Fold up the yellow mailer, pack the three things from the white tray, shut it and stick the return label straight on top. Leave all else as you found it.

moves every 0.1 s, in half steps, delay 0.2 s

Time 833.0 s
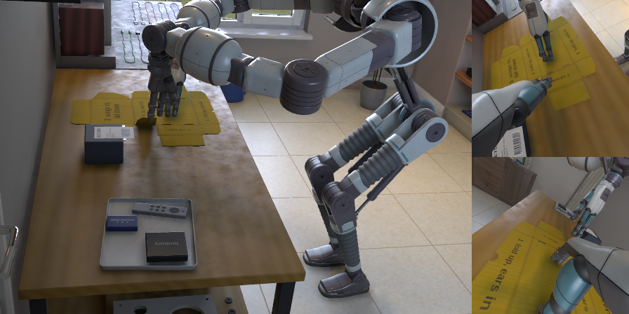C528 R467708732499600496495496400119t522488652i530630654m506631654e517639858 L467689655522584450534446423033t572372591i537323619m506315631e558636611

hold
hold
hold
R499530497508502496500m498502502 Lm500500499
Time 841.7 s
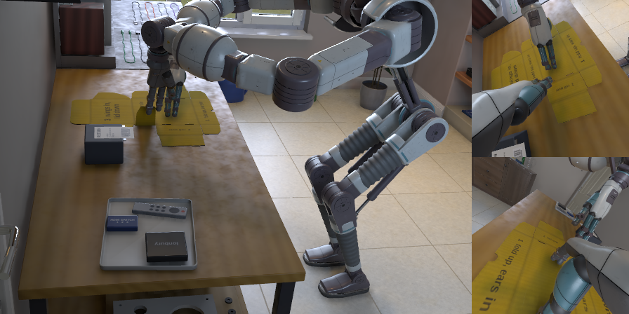C528 R467708732499600496495496400119t522488651i530630654m506630654e517639858 L464689669522584450534446423034t572372591i537323619m506311627e552637618

L487558536e486526525
L490560522e494526517
L494544511m499500500
Rm497505502 L496512499
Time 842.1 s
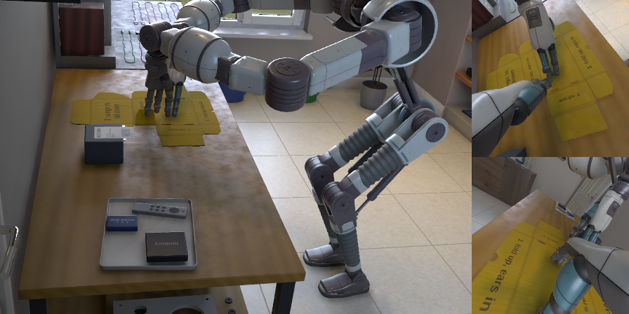C528 R467708732499600496495496400119t522488651i530630654m506630654e517639858 L462699677522584450534446423035t572372591i537323619m507310625e549642624

L499480485m499499499
Rm498505501 L502448471
L505434451m500500501
L511448431
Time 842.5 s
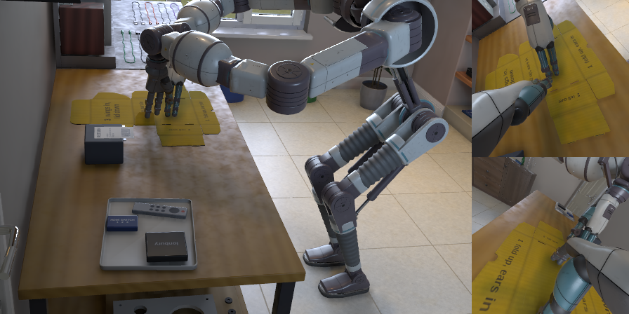C528 R467708732499600495495495400119t522488651i530630654m506630656e517639859 L462694675521585451534447423035t572372591i537323619m506310625e550640621

L512470417e531476458
L521486420e538484454
L556502448e555496444
Rm497505500 L590514476
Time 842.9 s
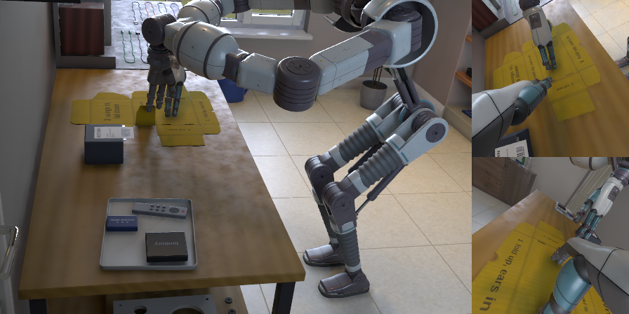C528 R467708732499600496495496400119t522488651i530630654m506630655e517639859 L466686660521584450534446423035t572372591i537323619m506310626e556636613

L609518489
L610516492
Rm497505500 L611516494e578506446
L611516494e579500448
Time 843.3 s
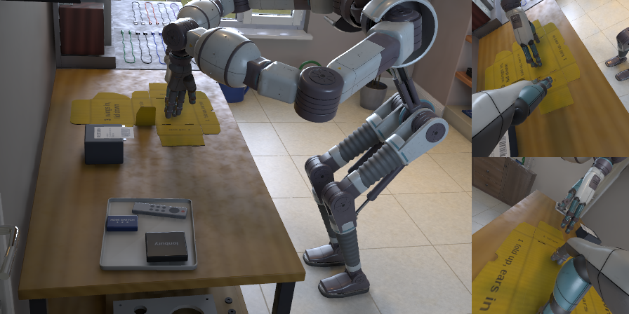C528 R467708732499600496495496400119t522488651i530630654m506630655e517639858 L487687657520584450534446423035t572372591i537323619m506310626e572638600

L612518492e582498452
Rm498505500 L605526492e580502457
L582550497
L553572501
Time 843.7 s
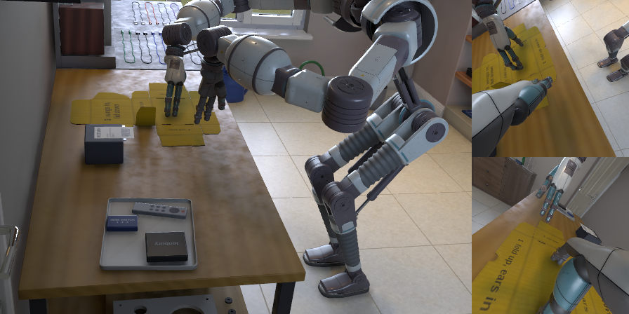C528 R467708732499600496495496400119t522488651i530630654m506630655e517639858 L510690656520584450534446423035t572372591i537323619m506310626e589638590

Rm498505500 L522566504
L502544505
L493520512
Rt501503501 L493514519m500499499
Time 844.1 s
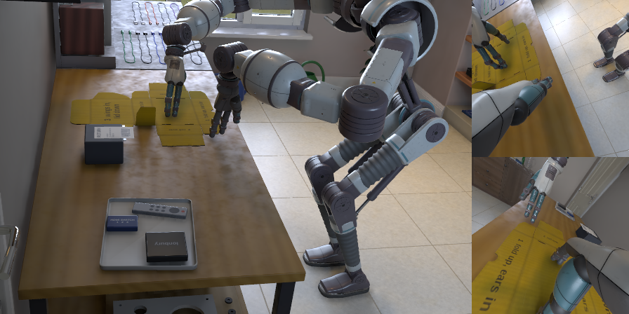C528 R467708732499600496495496400119t522488651i530630654m506631654e517639858 L518701657521584450534446423035t572372591i537323619m506310626e594642588

L492512522
L490510522m501499498
L493510514m501500499
Rt501503500m498505500 Lm501498497
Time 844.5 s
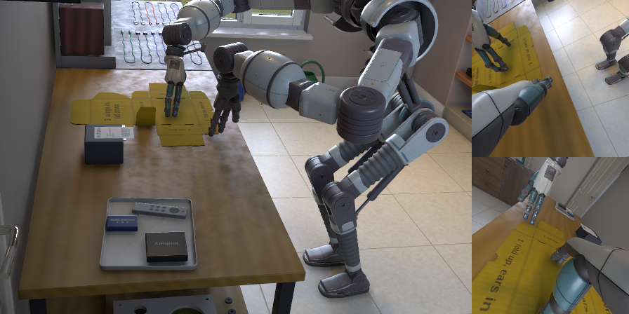C528 R467708732499600496495496400119t521488651i530630654m505630654e517639858 L517701661520585452536448422033t572372591i537323619m505314630e593643589

Lm502495494
Lm502494493
Lm502493492
Rm499504501
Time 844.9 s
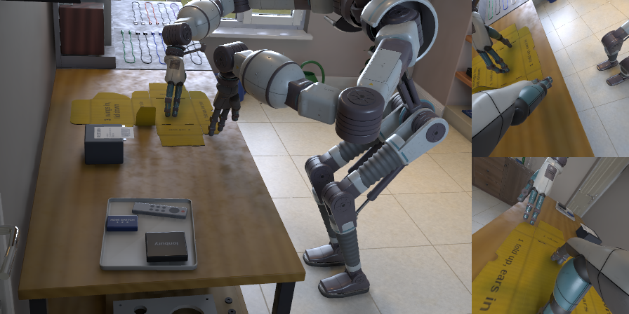C528 R467708732499600496495496400119t521488651i530630654m505631654e517639858 L517701661520586452536448422032t572372591i537323619m505316631e593643589

Rt502503501 Lm502492491
Lm502491490
Lm503491490
Lm503490489
hold
Lm503490488
Lm502489488
Rm498505501 Lm502489487
L493506506m502488486
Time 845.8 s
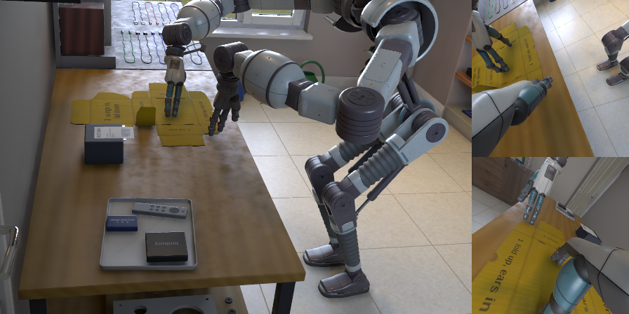C528 R467708732499600496495496400119t522488651i530630654m506630654e517639858 L517701661520585452536448423033t572372591i537323619m506315630e593643589

L493500508
L492492510m502487483
L494484511
L493476512m503487482
